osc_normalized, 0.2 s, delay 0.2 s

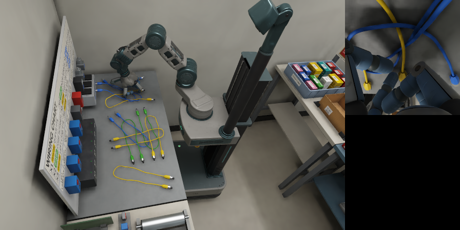R 423 -250 834, -36 -5 -93, -56 -79 26, 37, tips 0 -31 128, -24 0 98, 0 25 154, -24 0 153. Base. Camera 414 835 1916, -15 -62 -77, -99 12 10

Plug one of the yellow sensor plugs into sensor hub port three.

[0.000, 0.000, 0.000, 0.000, 0.000, 0.000, 0.47, 0.000, 0.000, 0.000, 0.000, 0.000, 0.000, 0.000, -0.011, 0.009, 0.012, 0.000, 0.013, 0.000, 0.000, 0.000]
